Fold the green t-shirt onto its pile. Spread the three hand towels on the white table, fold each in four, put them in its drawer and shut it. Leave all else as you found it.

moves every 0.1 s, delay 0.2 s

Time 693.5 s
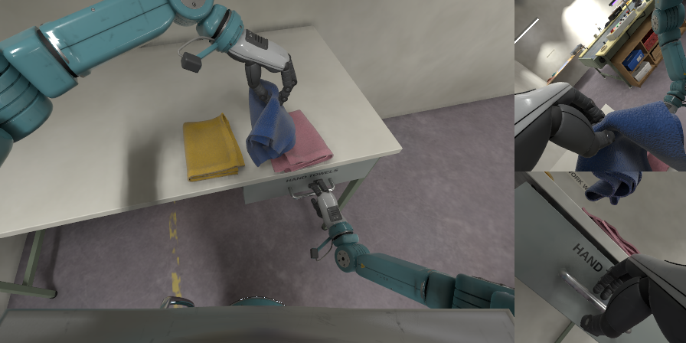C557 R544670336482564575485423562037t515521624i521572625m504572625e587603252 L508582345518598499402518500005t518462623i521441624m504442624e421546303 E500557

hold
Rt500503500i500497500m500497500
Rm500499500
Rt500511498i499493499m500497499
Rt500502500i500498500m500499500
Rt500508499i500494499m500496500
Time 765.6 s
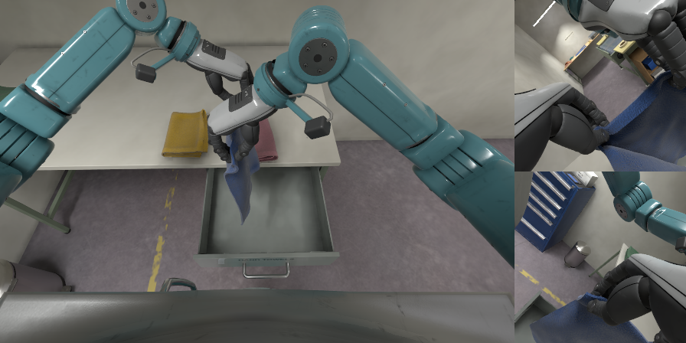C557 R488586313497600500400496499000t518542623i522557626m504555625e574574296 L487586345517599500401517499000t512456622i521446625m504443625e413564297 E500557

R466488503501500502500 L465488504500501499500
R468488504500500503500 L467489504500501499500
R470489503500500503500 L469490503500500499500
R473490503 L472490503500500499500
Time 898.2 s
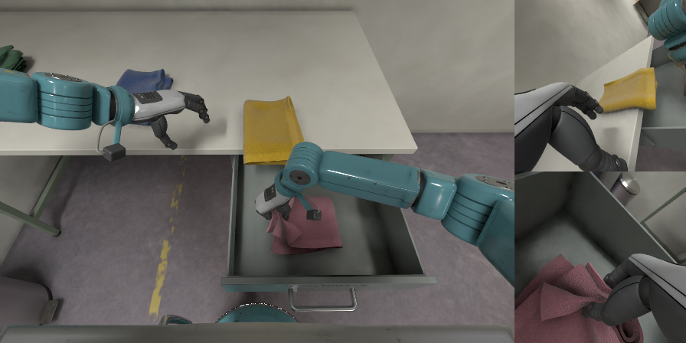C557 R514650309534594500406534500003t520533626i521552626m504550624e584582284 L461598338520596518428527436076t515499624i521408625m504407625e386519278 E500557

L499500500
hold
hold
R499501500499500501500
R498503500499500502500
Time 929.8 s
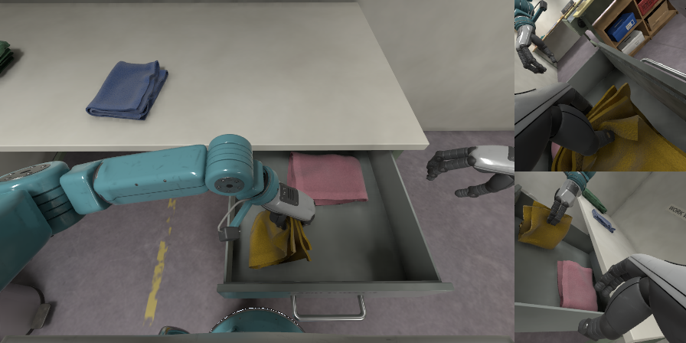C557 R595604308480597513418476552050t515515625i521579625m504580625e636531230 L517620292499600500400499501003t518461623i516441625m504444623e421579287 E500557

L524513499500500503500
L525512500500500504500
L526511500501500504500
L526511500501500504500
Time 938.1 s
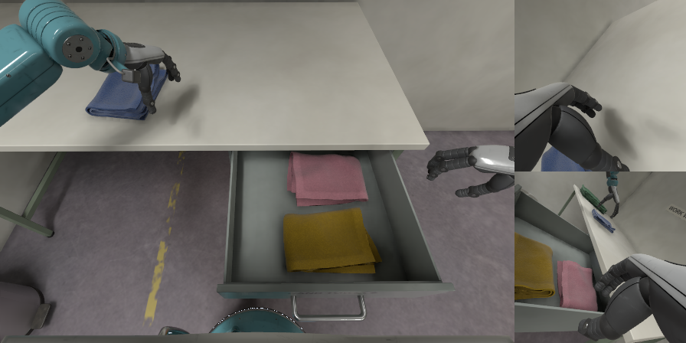C557 R595604308480597513418476552050t515515625i521579625m504580625e636531230 L444590361504600508469508405089t515505625i521401626m504402626e390559279 E500557

L463504529498493501500i500499500m500499500
L465504528498493502500
L468504526498493502500t500501500m500499500
L473505524498493501500
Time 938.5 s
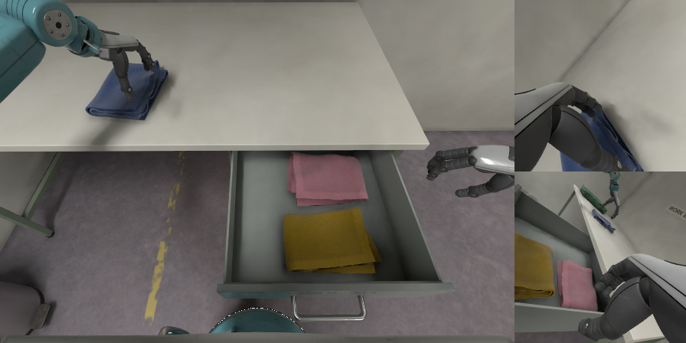C557 R595604308480597513418476552050t515515625i521579625m504580625e636531230 L429591372502600504477505403090t515506624i521401626m504401626e392556282 E500557

L476507523498494501500
L479511523499495501500
L483515521500496501500
L489516514
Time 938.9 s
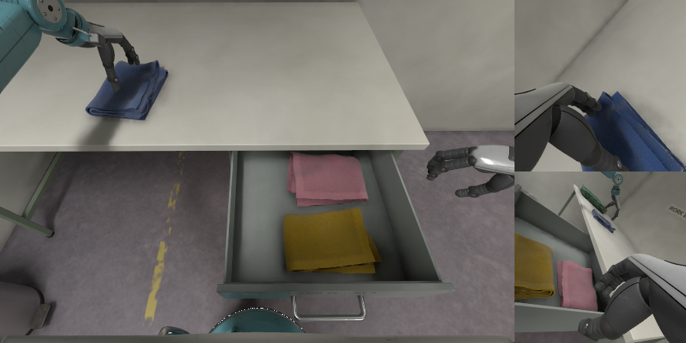C557 R595604308480597513418476552050t515515625i521579625m504580625e636531230 L414594384501600500488500401092t515507624i521400626m504400626e400553289 E500557

L494516508
L497515504500499501500
L499513502
L500511501
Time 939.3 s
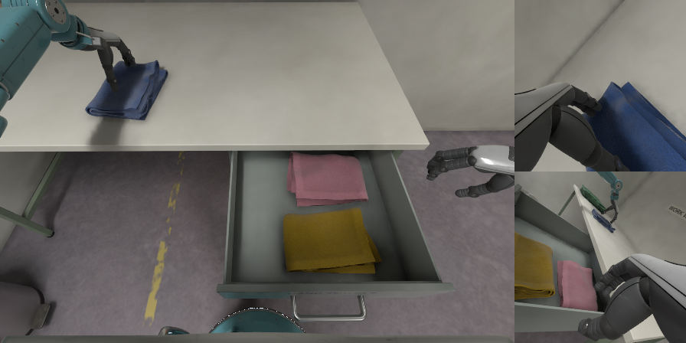C557 R595604308480597513418476552050t515515625i521579625m504580625e636531230 L409600390500600500491500400092t515507624i521400626m504400626e409551294 E500557

L501511500
L500509500
L500507500
L500504500
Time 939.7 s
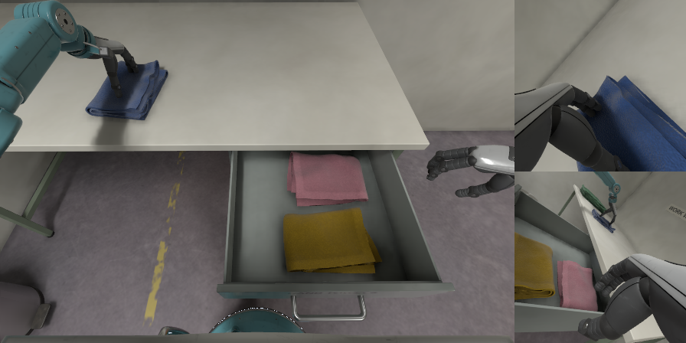C557 R595604308480597513418476552050t515515625i521579625m504580625e636531230 L409605390500600500492500400092t515507624i521400626m504400626e411552295 E500557

hold
Lt501499500m501499500
L500502500500500500500
Lm501499499
hold
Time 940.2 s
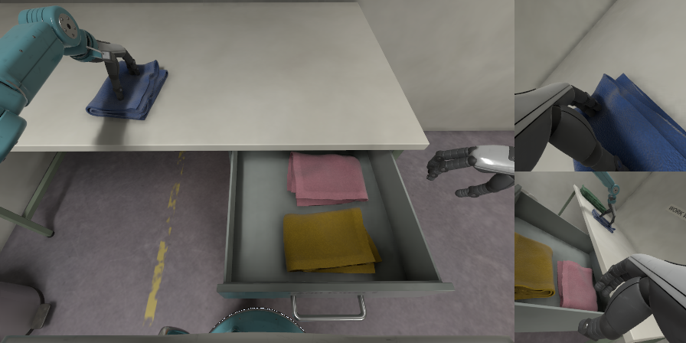C557 R595604308480597513418476552050t515515625i521579625m504580625e635531230 L408607390500600500492500400092t515507624i521400626m504400626e412553296 E500557

L502501500
L506501499m500499500
L510501499
L513501499
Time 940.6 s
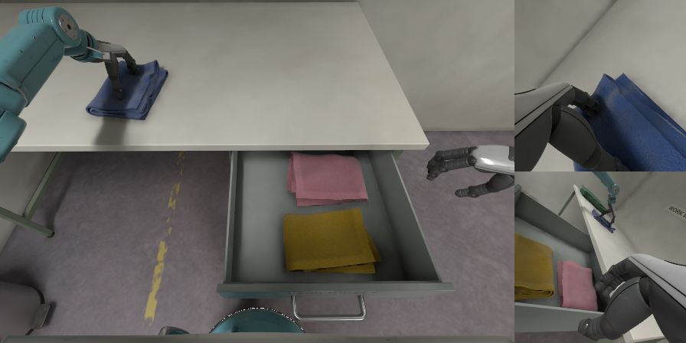C557 R595604308480597513418476552050t515515625i521579625m504580625e636531230 L409607390500600500492500400093t515507624i521400626m504400625e412553296 E500557

L515502499
L516502499
L517501499m500500501
L518501499e499500499
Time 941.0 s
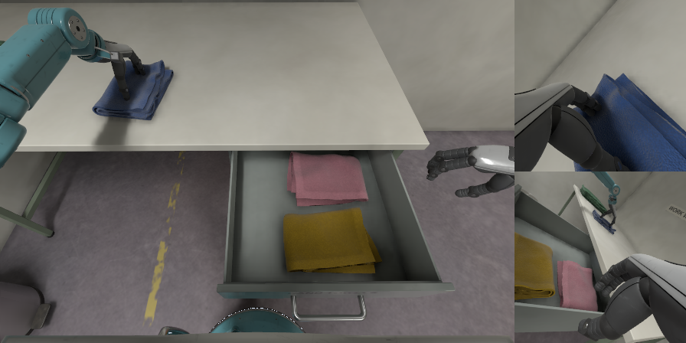C557 R595604308480597513418476552050t515515625i521579625m504580625e636531230 L413606390500600500492500400093t515507624i521400625m504399625e411555295 E500557

L519502499e500500499
L520501499t501499500
L523502498
L524501498500499500500m500501500
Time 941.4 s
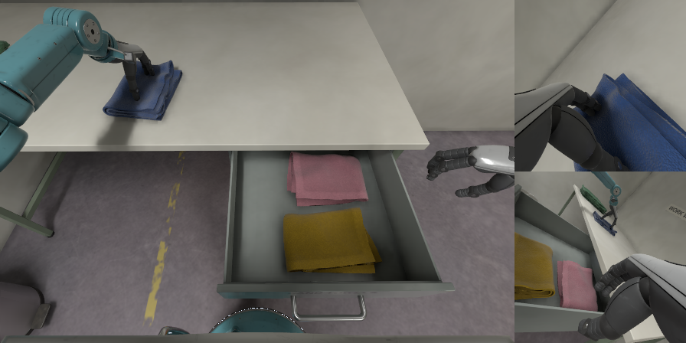C557 R595604308480597513418476552050t515515625i521579625m504580625e636531230 L420607390499600500492500400093t515507624i521400625m504399626e411555294 E500557

L526501499
L528502499
L530502499
L531501498499499499500
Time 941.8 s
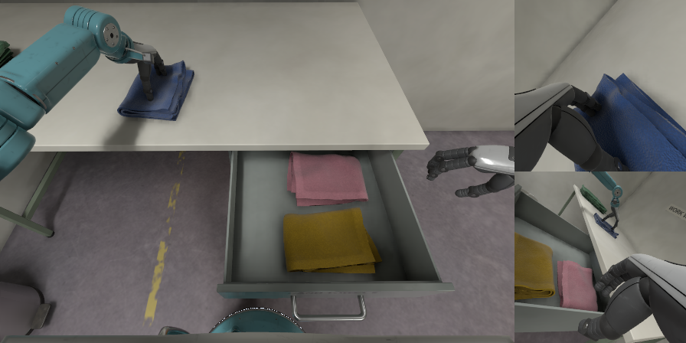C557 R595604308480597513418476552050t515515625i521579625m504580625e636531230 L429606390499600501493501400092t515506624i521400625m504399626e412557295 E500557

L532501498
L533502498500499500500t501500501m501500500
L534502499
L534502499
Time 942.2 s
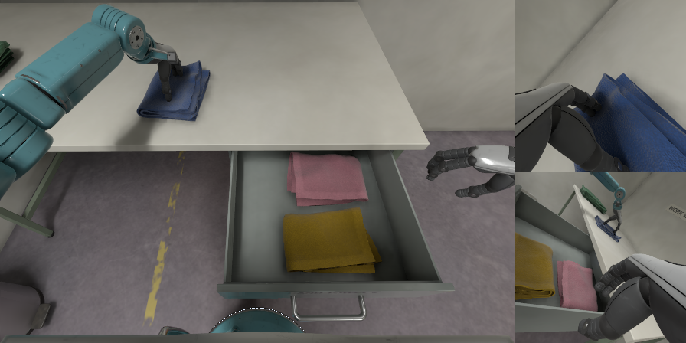C557 R595604308480597513418476552050t515515625i521579625m504580625e636531230 L443607389500600500494500400092t515506624i521400625m504400625e417558296 E500557

L535501498
L535501498499499500500i500500499
L535501498
L535502498500499500500
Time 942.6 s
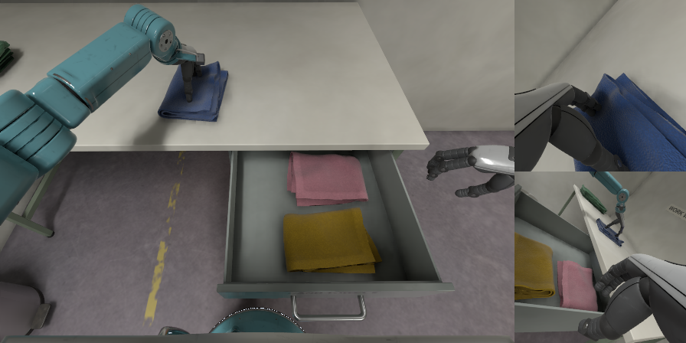C557 R595604308480597513418476552050t515515625i521579625m504580625e636531230 L456607389500600500495500400093t515507625i521400625m504400625e425558298 E500557

L534502498e522495503
L533501498i500501501
L532501498500499500500
L532501498
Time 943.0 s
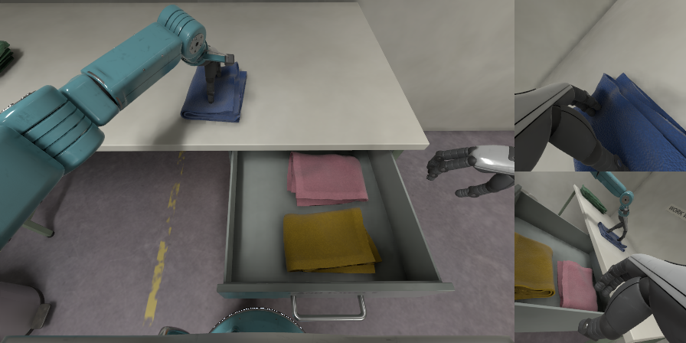C557 R595604308480597513418476552050t515515625i521579625m504580625e636531230 L471607388500600500496500400093t515507625i521399624m504400625e434557300 E500557

L531501497t502500500
L529502497
L528502496500499500500t502500499e525492499
L529502495t501499499e525490499
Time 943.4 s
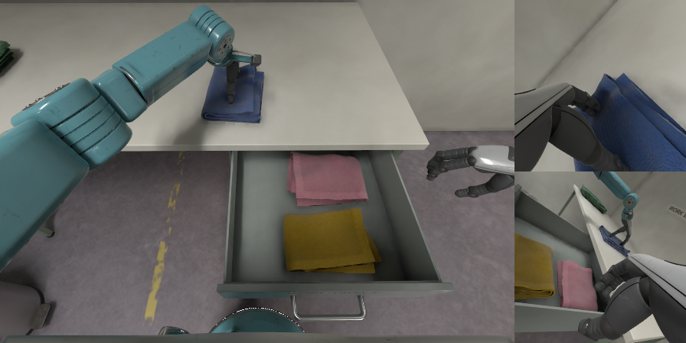C557 R595604308480597513418476552050t515515625i521579625m504580625e636531230 L484607387499600500497500400092t515507625i521400625m504400625e445555300 E500557

L529501494e525491498
L529502492499499499500m500500499e524493496
L527501491e521494496
L524501490t501500501e516497496
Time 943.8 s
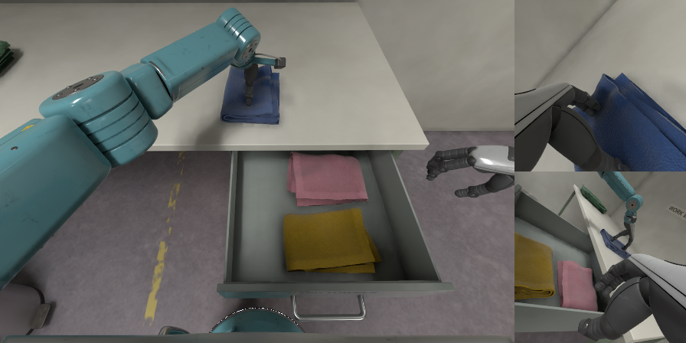C557 R595604308480597513418476552050t515515625i521579625m504580625e636531230 L495607385499600501498500400092t516506624i521400625m504400625e455552300 E500557

L519501490m500500501e507500498
L515501489
L511501487500499500500
L508502485
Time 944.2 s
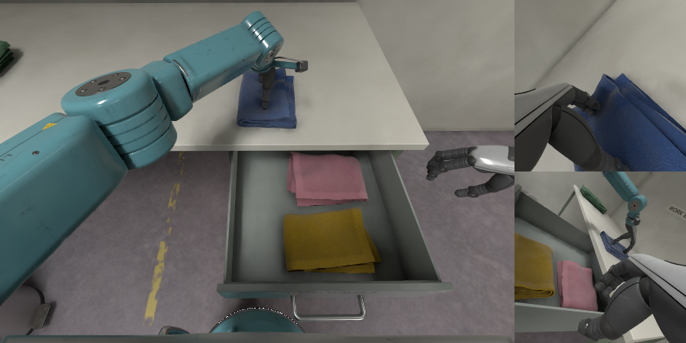C557 R595604308480597513418476552050t515515625i521579625m504580625e636531230 L505607382500600500499500400092t516507624i521400625m504399624e461550298 E500557

L507502483t500501500m500501500
L506502483
L505502485
L503502488
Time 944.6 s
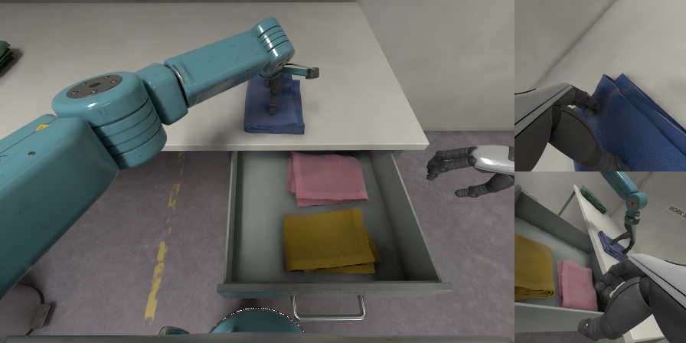C557 R595604308480597513418476552050t515515625i521579625m504580625e636531230 L509607377500600501500501400092t516506625i521399625m504399625e457552299 E500557

L502502492
hold
L500501498
Li500501501
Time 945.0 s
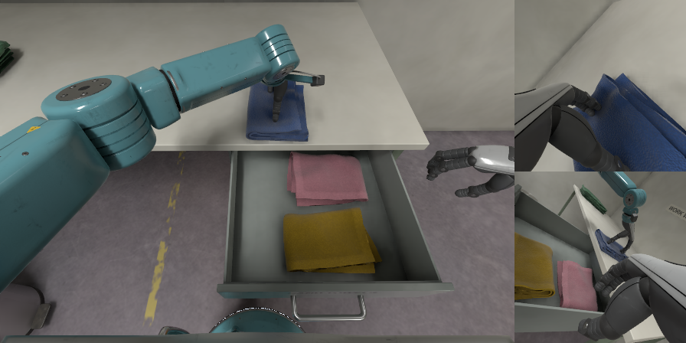C557 R595604308480597513418476552050t515515625i521579625m504580625e636531230 L511607371500600501500501400093t515507625i521399625m504399625e454553300 E500557

hold
Lt500501500m500501501
L500502499
L500502496
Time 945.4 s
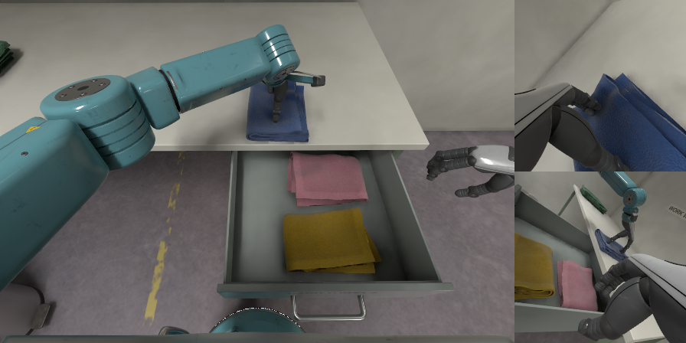C557 R595604308480597513418476552050t515515625i521579625m504580625e636531230 L511607371500600500500500400092t515507625i521400626m504399625e453553300 E500557

L499502492t500497501
L499502489t500491502i500503501m500503500
L499502487t500485502i500507502m500506500
L500502486t500484502i500509502m500507500e490500501
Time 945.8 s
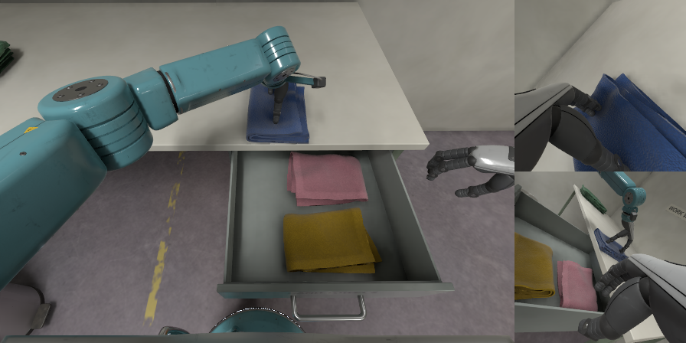C557 R595604308480597513418476552050t515515625i521579625m504580625e636531230 L511607369500600501500501400092t515506625i521400626m504399626e452554300 E500557

L500502485m500505500e490499501
L500502485t500496500
L499503485t500503499i500501500m500501500
L499503485t500508499i500498499m500499500
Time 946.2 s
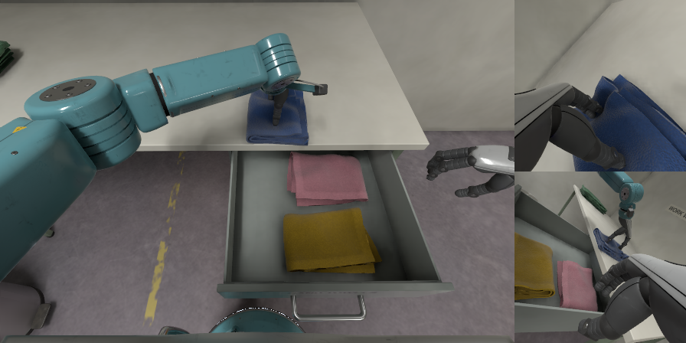C557 R595604308480597513418476552050t515515625i521579625m504580625e636531230 L511607364500600501500501400070t515490627i521406628m504405626e448554300 E500557

L500503487t500509499i500497499
L500503490t500508499i500497499
L500502492t500507499i500498499m500499500
Lt501506499
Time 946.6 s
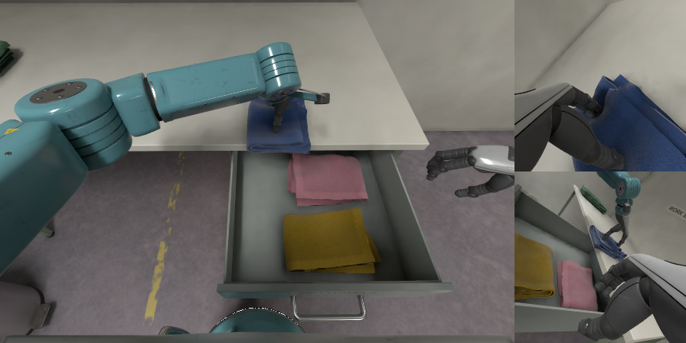C557 R595604308480597513418476552050t515515625i521579625m504580625e636531230 L511607358500600501500501400075t515494627i521404627m504404626e445555300 E500557

Li500499500
Lt501503499i500499500
L500502499t500503499
hold
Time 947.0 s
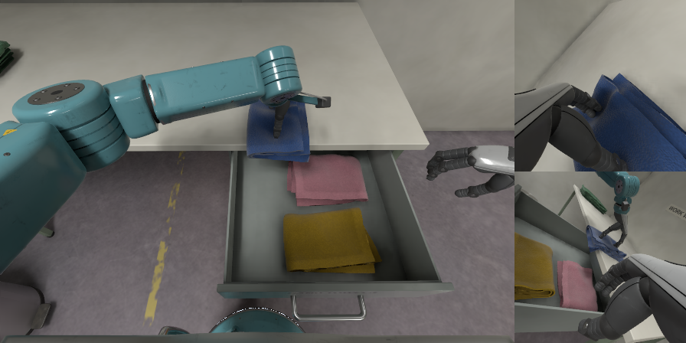C557 R595604308480597513418476552050t515515625i521579625m504580625e636531230 L511607356500600501500501400084t515500625i521402626m504403625e444555300 E500557

hold
hold
hold
hold
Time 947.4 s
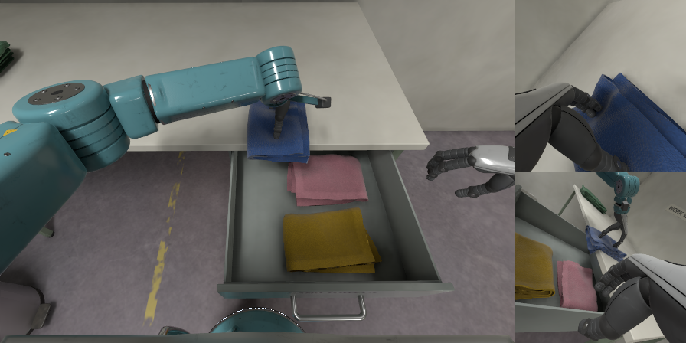C557 R595604308480597513418476552050t515515625i521579625m504580625e636531230 L511607356500600500500500400086t515503625i521401626m504402625e444555300 E500557

hold
L499496499501500500500
L499490499502500500500
L500485499503500500500
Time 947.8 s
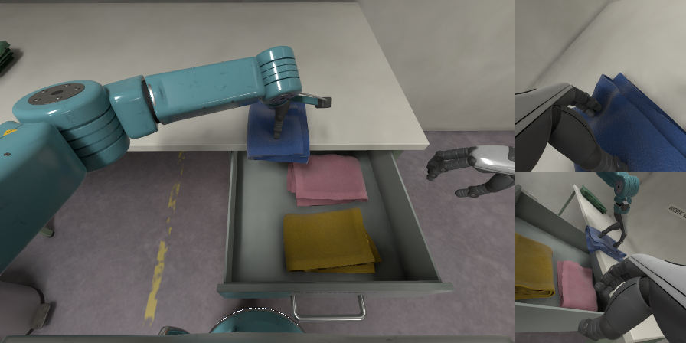C557 R595604308480597513418476552050t515515625i521579625m504580625e636531230 L511607356500600501500501400087t515503624i521401626m504402625e444555300 E500557

L500483499503500500500
L500484499504500500500t500503500i500499500m500497500
L500487498505500500500t500504500i500498500m500496500
L500492492508500500500
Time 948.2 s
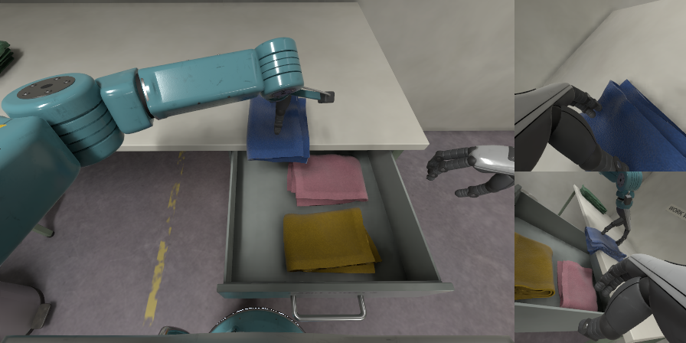C557 R595604308480597513418476552050t515515625i521579625m504580625e636531230 L511601355500600504500504400087t515503624i521401626m504403626e442553301 E500557

L500495484512500500500e490500500
L500496476514500500500
L501496470514500500500
L501498467514500500500
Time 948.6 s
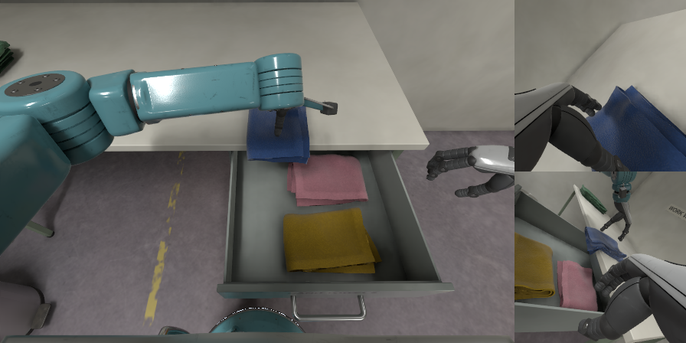C557 R595604308480597513418476552050t515515625i521579625m504580625e636531230 L511597351500598519500519402094t515507624i521399626m504399626e439553301 E500557

L500499466514500500500t500501500i500499500m500499500
L500501468513500500500e504506499
L501504470513500500500t500502500i500498500m500498500
L501510471514500501500
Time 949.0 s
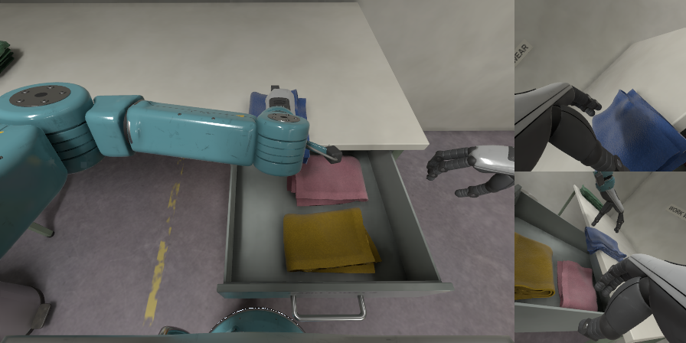C557 R595604308480597513418476552050t515515625i521579625m504580625e636531230 L511595338501592540500540408094t515508624i521399626m504399626e437556300 E500557

L500517472514500500500t500502499i500497499m500497500
L500522478514500500500
L500524485513499500500t500502500
L500527493512499500500i500499500m500498500e507526487
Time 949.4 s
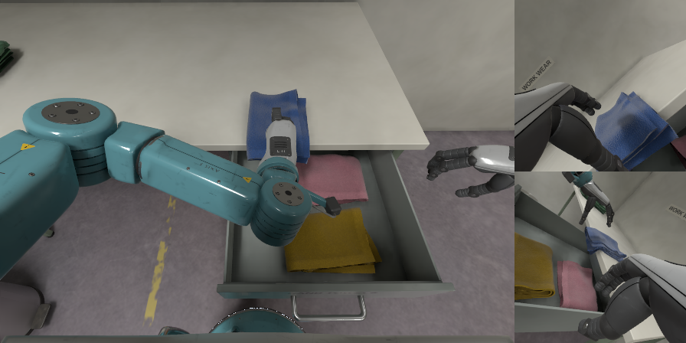C557 R595603308480597513418476552050t515515625i521579625m504580625e636531230 L511599328501583555499555417096t515510624i521397625m504397626e441561299 E500557

L500528501511500500500e502529485
L500524508510500501500i500499500e499525486
L500518513508500500500e498520489
L500512517506500500500e496515491
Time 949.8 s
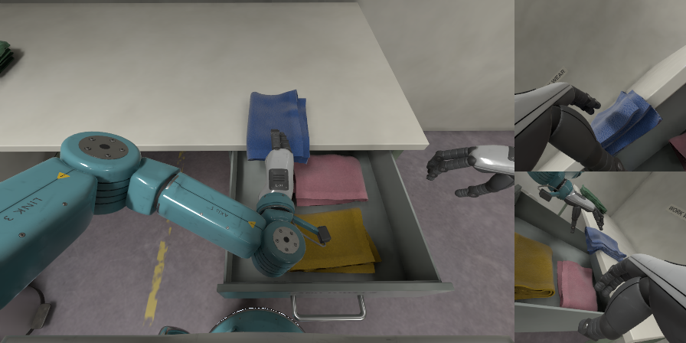C557 R595604308480597513418476552050t515515625i521579625m504580625e636531230 L511611326500570571500571430096t515511623i521396625m504394626e444572294 E500557

L499508520505501500500e495512492
L500504520504501500500e495510493
L500502520503500500500e496509494
L500502519503500500500
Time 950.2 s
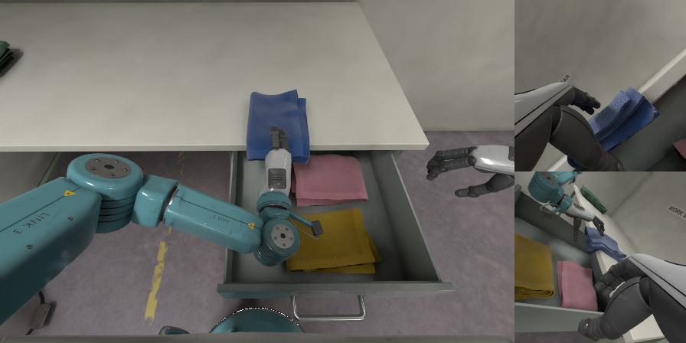C557 R595604308480597513418476552050t515515625i521579625m504580625e636531230 L511615332500564577499577436096t515512623i521395624m504394626e443579289 E500557

L500501518
L500499517503500499500
L500499517503500499500
L500500516503500500500
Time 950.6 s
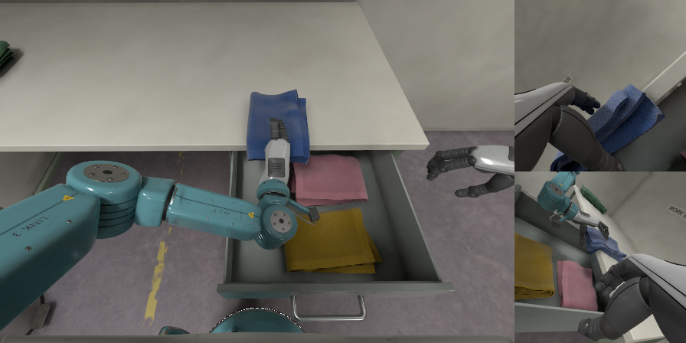C557 R595604308480597513418476552050t515515625i521579625m504580625e636531230 L511615341500561579499579439096t515512623i521394624m504394626e442581288 E500557

L500499514
L500499512502500500500
L500499509503501500500
hold
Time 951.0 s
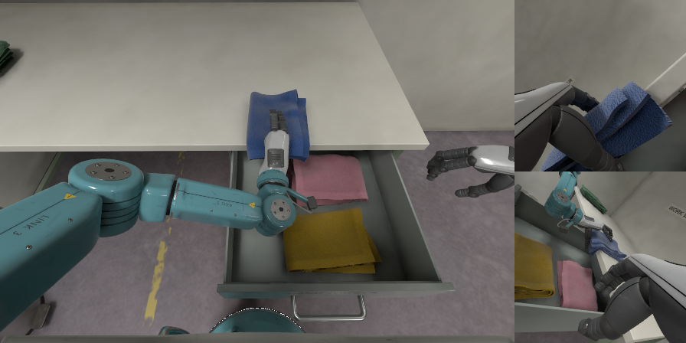C557 R595604308480597513418476552050t515515625i521579625m504580625e636531230 L511615348500558582500582442096t515512623i521394624m504394626e443580288 E500557

L500500502
Lt501500500
hold
hold
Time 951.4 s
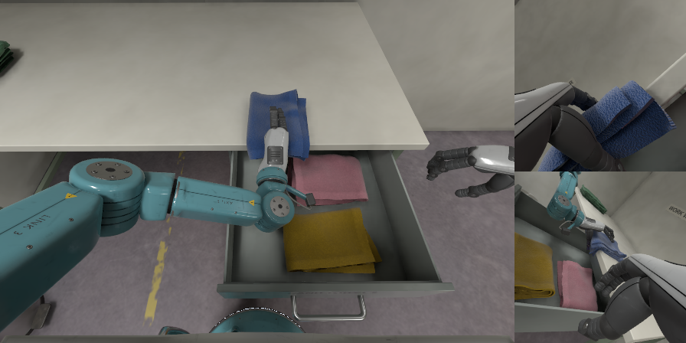C557 R595604308480597513418476552050t515515625i521579625m504580625e636531230 L511615350501556583499583444096t515512623i521394624m504394626e444580289 E500557

hold
hold
hold
Lt500499500
hold
hold
hold
Lt500499500
hold
hold
hold
Lt500499500
hold
Lt500498500
Lt500501501
hold
Lt500502500
hold
L500500500
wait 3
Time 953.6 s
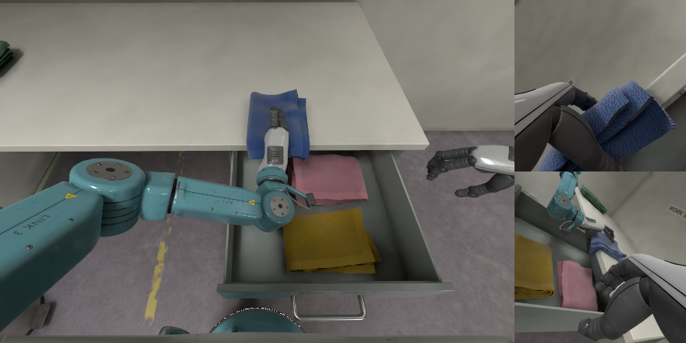C557 R595604308480597513418476552050t515515625i521579625m504580625e636531230 L511615350501556583499583444096t515512623i521394624m504394626e444580288 E500557

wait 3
L500500500501500500500t500497500i500501500m500502499
L500499501502500500500t500495501i500503501m500504500
L500499501502500500500t500494501
L500499501502500500500t499493502i500504501m500504500
L500498500t500494502
L500496499t500495502i500503500e501496502
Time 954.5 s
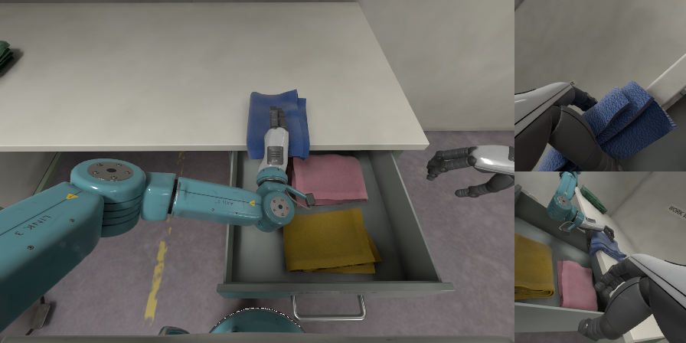C557 R595604308480597513418476552050t515515625i521579625m504580625e636531230 L511614350501554584499584446096t515509623i521397625m504397625e444580288 E500557

L500495499t500494501i500501500e501495503
L500494499t500489501i500503501m500502500
L500495497t500498501i500502500m500501500
L499497494t500490502i500507501m500504500
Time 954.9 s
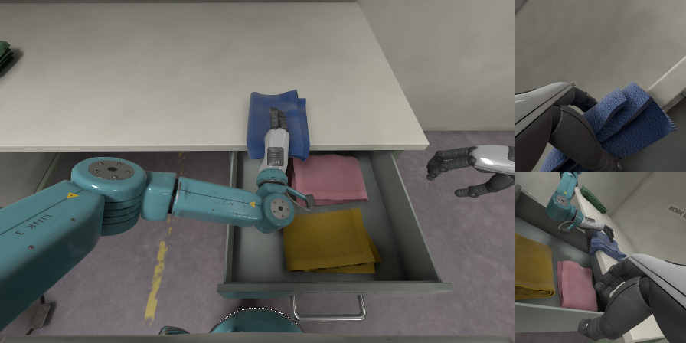C557 R595604308480597513418476552050t515515625i521579625m504580625e636531230 L511614349501553585499585447093t515508624i521401626m504400625e444580289 E500557

L499499493t500499500i500499499m500503500
L499500492499499500500t500501499i500502499m500505500
L500501491t500505499i500502499m500505500
L500501491499500500500i500504500m500505500
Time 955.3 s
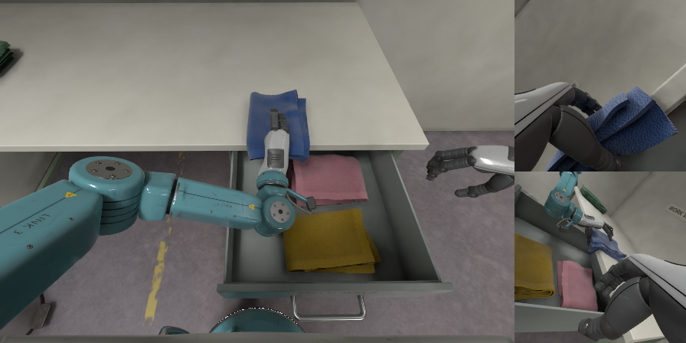C557 R595604308480597513418476552050t515515625i521579625m504580625e636531230 L511613347501553585499585447083t515502625i521405626m504403625e444580289 E500557

L500499493499500500500t500495501m500501500
L500498494498500500500t501486502i500506501m500502500
L500498494t500498500i500502500m500502500
L500498495499500500500t500497499i500503500m500505500
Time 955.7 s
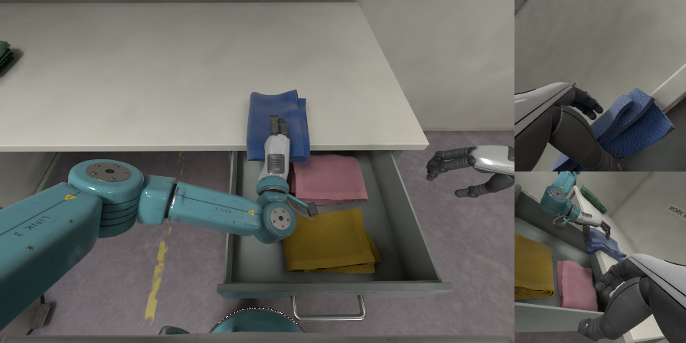C557 R595604308480597513418476552050t515515625i521579625m504580625e636531230 L511613343500555584500584445083t515506624i521408625m504408625e443580288 E500557

L500498495498500500500t500495498i500502499m500505500
L500497495t500491499i500503499m500505500
L500497496499500500500t500491500i500504500m500505500
L500498498499500500500i500506500m500505500
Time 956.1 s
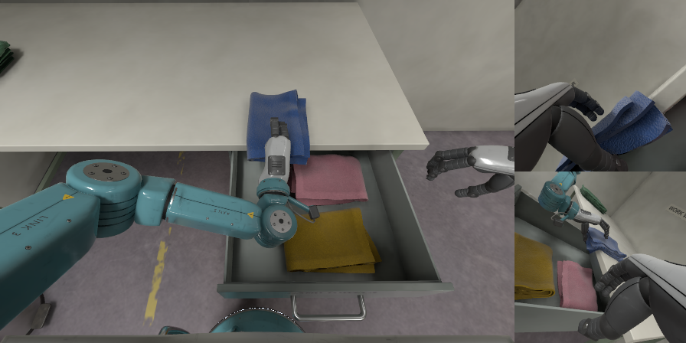C557 R595604308480597513418476552050t515515625i521579625m504580625e636531230 L511612341500557582500582443071t515498625i521412626m504412625e442580288 E500557

L500498499t500495500i500506500m500505500
L500497499499500500500t500496500i500505500m500505500
L500497499t500496500i500504500m500504500e497504498
L500498499t500496500m500503500e497506496
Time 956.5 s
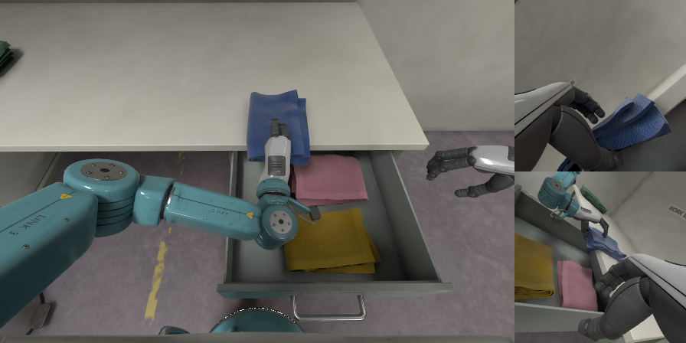C557 R595604308480597513418476552050t515515625i521579625m504580625e636531230 L511611340500558582500582442056t515489624i521418625m504418625e442580288 E500557

L500499499t500493500i500505500m500502500e498504497
Lt500499500i500501500m500501500
Lt500496500i500503500m500502500
Lt500501500i500499500m500499500
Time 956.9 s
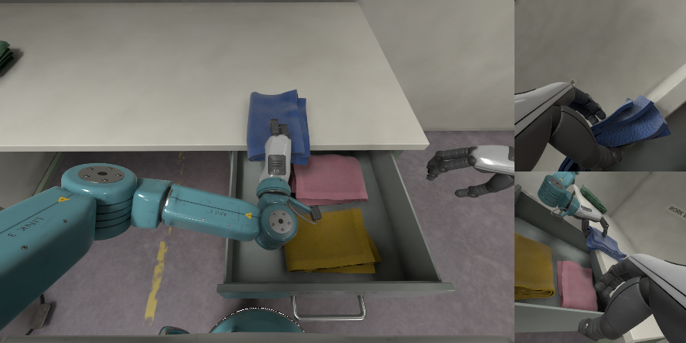C557 R595604308480597513418476552050t515515625i521579625m504580625e636531230 L511610339500559581500581441048t515485624i521422625m504422625e441582287 E500557

Lm500499500
Lt500499500i500501500m500501500
L500500500499500500500t500493499i500504500m500503500
L500499500t500496500m500505500
Lt500494500i500503500m500502500
L500499499t501487498i500508499m500505499
